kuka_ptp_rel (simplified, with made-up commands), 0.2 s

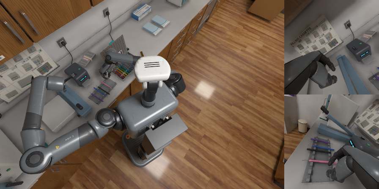R joints 57 22 -52 72 87 -72 -38, 565 53 74, -19 -4 -98, 2 100 -4, 3, tips 17 32 123, 25 60 125, 6 43 75, -13 40 67. L joints 96 121 -88 125 -100 67 -126, 459 368 313, 0 0 -100, -90 -43 0, 5, tips 16 -31 123, 25 -61 125, 6 -44 75, -13 -40 67. Torso joints 756. Base. Camera -150 187 1121, 36 -26 -90, -52 -85 4

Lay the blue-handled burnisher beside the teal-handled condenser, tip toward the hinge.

R: PTP_REL {A1 3.76, A2 -6.66, A3 -3.41, A4 -3.92, A5 -2.73, A6 -0.48, A7 4.94}
R: GRIP(2.9)
L: PTP_REL {A1 0.02, A2 -0.06, A3 0.02, A4 -0.07, A5 0.03, A6 0.05, A7 -0.02}
